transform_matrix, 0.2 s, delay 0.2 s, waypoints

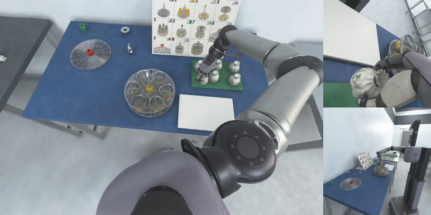R 385 -371 77, 0 -1 -100, -36 93 -1, 44, tips 13 12 105, 19 68 106, 5 68 105, -8 34 50. Base. Head -24 67. Camera 104 -27 645, 36 -16 -92, -41 -91 0
matrix: -0.932 -0.364 0.004 0.385 -0.364 0.931 -0.008 -0.371 -0.001 -0.009 -1.000 0.077; gripper: 0.044; thumb: 0.013 0.012 0.105; index: 0.019 0.068 0.106; middle: 0.005 0.068 0.105; ring: -0.008 0.034 0.050
base: 0.000 0.000 0.000
head: -0.418 1.171

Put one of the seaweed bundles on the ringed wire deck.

matrix: -0.931 -0.365 0.003 0.340 -0.365 0.931 -0.005 -0.317 -0.001 -0.005 -1.000 0.099; gripper: 0.029; thumb: 0.013 0.021 0.103; index: 0.019 0.063 0.106; middle: 0.005 0.064 0.104; ring: -0.008 0.034 0.049
